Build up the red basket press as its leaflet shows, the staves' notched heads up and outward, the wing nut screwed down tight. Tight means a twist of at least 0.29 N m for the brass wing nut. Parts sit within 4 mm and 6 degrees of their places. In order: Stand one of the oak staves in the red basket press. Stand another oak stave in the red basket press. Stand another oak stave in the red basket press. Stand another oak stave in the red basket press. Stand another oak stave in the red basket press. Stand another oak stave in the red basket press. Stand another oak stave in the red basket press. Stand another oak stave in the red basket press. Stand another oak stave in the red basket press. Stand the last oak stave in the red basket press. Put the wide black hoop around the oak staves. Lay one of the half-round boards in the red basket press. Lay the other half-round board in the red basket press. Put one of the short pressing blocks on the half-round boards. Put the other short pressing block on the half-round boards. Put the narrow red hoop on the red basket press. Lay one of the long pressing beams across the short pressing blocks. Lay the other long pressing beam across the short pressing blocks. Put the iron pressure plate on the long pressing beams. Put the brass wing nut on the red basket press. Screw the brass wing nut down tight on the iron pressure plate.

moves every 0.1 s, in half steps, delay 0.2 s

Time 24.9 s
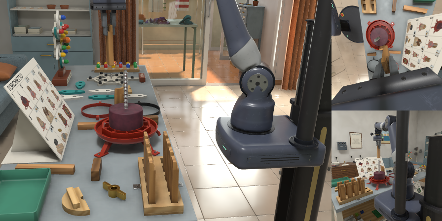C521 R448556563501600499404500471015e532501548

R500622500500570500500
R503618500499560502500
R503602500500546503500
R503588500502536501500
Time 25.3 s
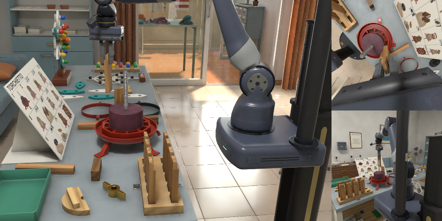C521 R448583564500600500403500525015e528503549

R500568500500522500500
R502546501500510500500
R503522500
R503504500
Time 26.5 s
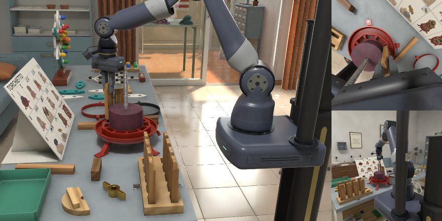C521 R448602563500600500412500547015e523506550

hold
R503502500
R506508499
R506516499
R503520500
R503520500
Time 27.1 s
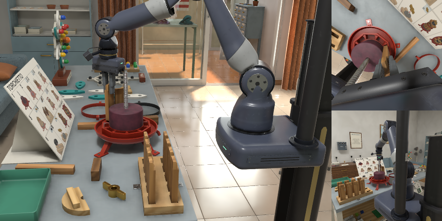C521 R449604563500600500412500547015e523506550

R503518500
R502516501
R502516501
hold
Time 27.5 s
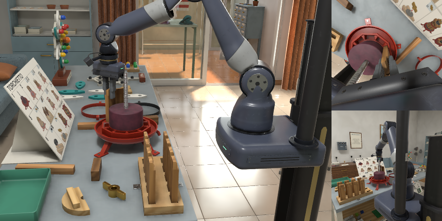C521 R449609563500600500412500547015e521508550

hold
R502498501
hold
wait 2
R502500501500500500521
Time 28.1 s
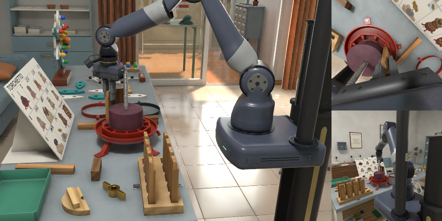C521 R449609563500600500412500547015e521508550

hold
hold
R501498498
hold
hold
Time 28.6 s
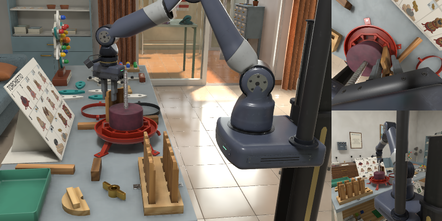C521 R449610563500600500412500547036e521508550

R502498501
R502482501
R503462500
R504444495
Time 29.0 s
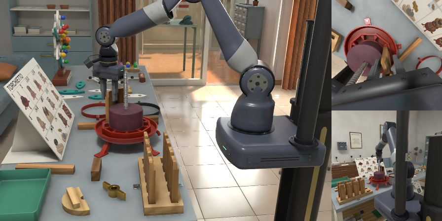C521 R448608563500600500412500547036e522507550

R505432491500498500500
R506442469500494500500
R510464442500490500500
R517488414500484500500
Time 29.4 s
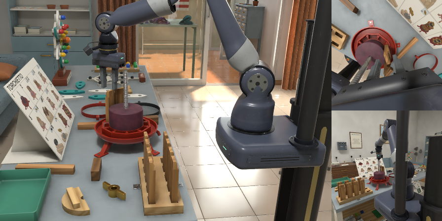C521 R449596560499600500411499546036e527504548

R524504399500480500500
R534512392500476500500
R546514396498472499500
R555514401498470499500
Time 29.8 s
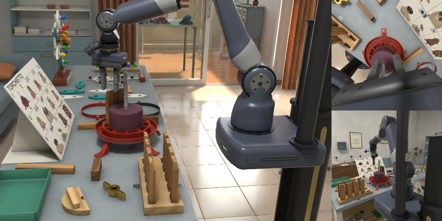C521 R454596538500600501405499532036e531501540

R563516404498470499500
R570516405498470499500
R574516410498470499500
R574518413498472499500
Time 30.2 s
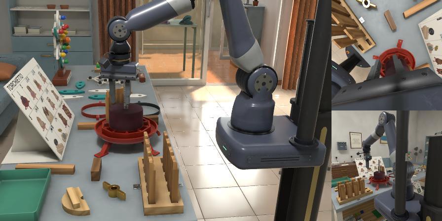C521 R467599516500600500400500509036e539497532

R570524418499476502500
R561534429499482502500
R549542444498488499500
R529552467498492499500
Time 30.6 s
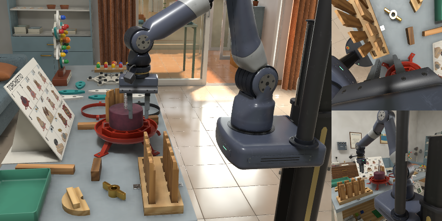C521 R482605498499600500400499491036e545496526

R511564486498496499500
R504560498
R502544501
R500524503
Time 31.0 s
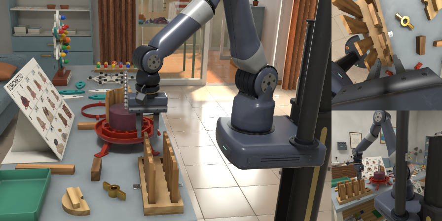C521 R486618493500600500401500487036e539499521

R500508503
hold
hold
R502500501500500500464
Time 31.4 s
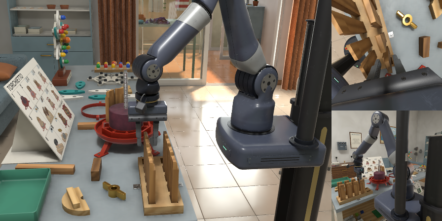C521 R486621493500600500401500487036e537500520

hold
hold
hold
hold
hold
